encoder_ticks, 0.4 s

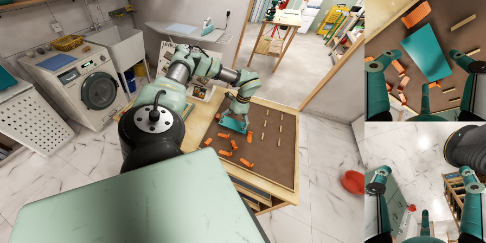R joints -8 101 12 115 -113 107 82, 345 -476 267, 0 0 -100, 0 100 0, 142, tips 0 -82 147, 71 41 147, -71 41 147. L joints 78 65 -98 88 -119 84 44, 470 452 61, 0 0 -100, 73 68 0, 109, tips 0 62 147, 54 -31 146, -55 -31 146. Torso joints 492. Base. Head 71 50. Camera 50 73 644, 21 61 -76, 95 -33 0
1955,3194,2181,3355,760,3269,2985,142,0,-82,147,71,41,147,-71,41,147,2931,2786,932,3055,693,2998,2544,109,0,62,147,54,-31,146,-55,-31,146,492,0,0,2048,2855,2615

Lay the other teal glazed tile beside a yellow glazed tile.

1955,3194,2181,3355,760,3269,2985,142,0,-82,147,71,41,147,-71,41,147,2911,2775,934,3052,690,2979,2565,109,0,62,147,54,-31,146,-55,-31,146,492,0,0,2048,2855,2615
